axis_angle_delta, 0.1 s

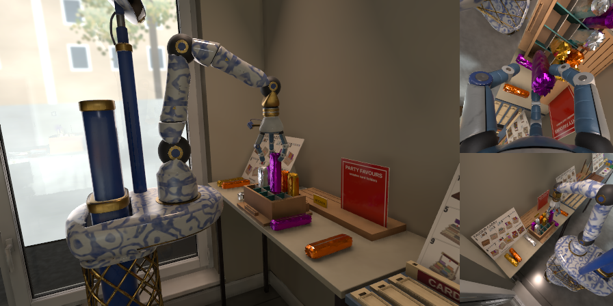R 402 -75 250, 0 1 -100, 100 1 0, 54, tips 0 -39 147, 29 16 148, -29 15 148. Base. Camera -108 -944 449, 36 92 -18, 93 -38 -5

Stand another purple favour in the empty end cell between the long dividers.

position: 0.0 0.0 0.0; rotation: 0.81 -0.11 0.57 0.1; gripper: 3.9; thumb: 0.0 0.0 0.0; index: -0.4 -0.1 -0.1; middle: 0.4 -0.1 -0.1
base: 0.0 0.0 0.0
